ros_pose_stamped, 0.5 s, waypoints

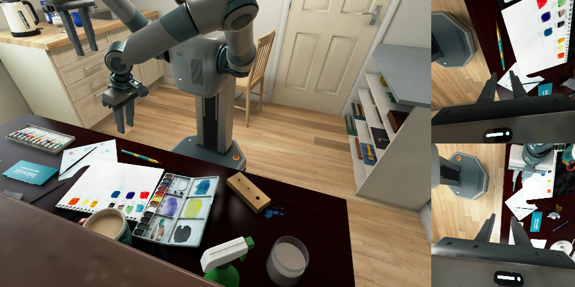R 540 -118 376, 0 0 -100, 100 8 0, 45. L 590 31 147, 3 -24 -97, 99 10 0, 36. Base. Camera 994 623 610, -67 -37 -64, -49 87 1
right_pose: {position: {x: 0.5403, y: -0.1184, z: 0.3765}, orientation: {x: 0.680, y: 0.733, z: 0.002, w: 0.000}}
right_gripper: {position: 0.0448}
left_pose: {position: {x: 0.5897, y: 0.0305, z: 0.1467}, orientation: {x: 0.665, y: 0.737, z: -0.081, w: 0.091}}
left_gripper: {position: 0.0358}
base: {forward: 0.0000, left: 0.0000, turn_left: 0.000}

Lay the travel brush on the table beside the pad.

finished: true
